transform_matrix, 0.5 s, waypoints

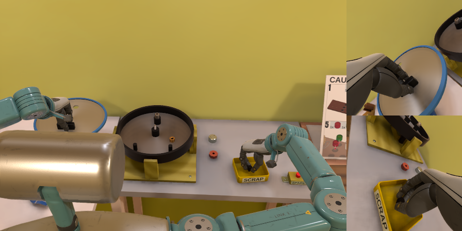R 482 -494 15, 0 0 -100, 82 57 0, 8, tips 15 34 124, 24 57 125, 6 57 125. L 593 90 174, 13 -3 -99, -97 18 -14, 8, tips 15 -37 125, 21 -60 127, 4 -60 126. Base. Camera -269 -150 861, 78 -9 -62, -12 -99 -1
right matrix: -0.571 0.821 -0.001 0.482 0.821 0.571 -0.002 -0.494 -0.001 -0.002 -1.000 0.015; gripper: 0.008; thumb: 0.015 0.034 0.124; index: 0.024 0.057 0.125; middle: 0.006 0.057 0.125
left matrix: -0.186 -0.974 0.132 0.593 -0.983 0.184 -0.027 0.090 0.002 -0.135 -0.991 0.174; gripper: 0.008; thumb: 0.015 -0.037 0.125; index: 0.021 -0.060 0.127; middle: 0.004 -0.060 0.126
base: 0.000 0.000 0.000

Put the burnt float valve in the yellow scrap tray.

right matrix: -0.573 0.820 -0.001 0.482 0.820 0.573 -0.002 -0.494 -0.001 -0.002 -1.000 0.019; gripper: 0.024; thumb: 0.015 0.025 0.124; index: 0.024 0.068 0.125; middle: 0.006 0.068 0.125
left matrix: -0.186 -0.973 0.136 0.593 -0.983 0.184 -0.028 0.090 0.002 -0.138 -0.990 0.174; gripper: 0.000; thumb: 0.016 -0.064 0.115; index: 0.020 -0.048 0.123; middle: 0.005 -0.045 0.119
